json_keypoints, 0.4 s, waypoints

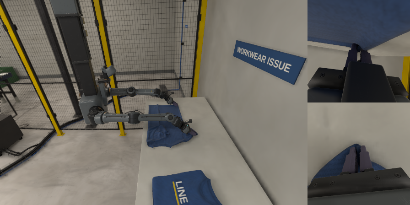R 861 -436 822, 76 -15 -64, -19 -98 -1, 12. L 872 73 821, 75 -16 -64, 21 98 0, 12. Base. Camera 360 -1347 1713, 15 86 -49, 98 -19 -5
{"right": {"points": [770.2, -418.6, 898.6, 864.0, -420.3, 822.0, 857.8, -451.7, 821.8]}, "left": {"points": [782.1, 92.2, 897.5, 875.6, 88.7, 820.7, 869.0, 57.1, 820.9]}, "base": [0.0, 0.0, 0.000]}

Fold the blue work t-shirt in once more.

{"right": {"points": [768.6, -419.1, 896.2, 861.3, -423.7, 819.0, 856.3, -449.4, 818.9]}, "left": {"points": [781.6, 91.6, 896.3, 874.2, 86.8, 818.9, 869.0, 61.0, 818.8]}}
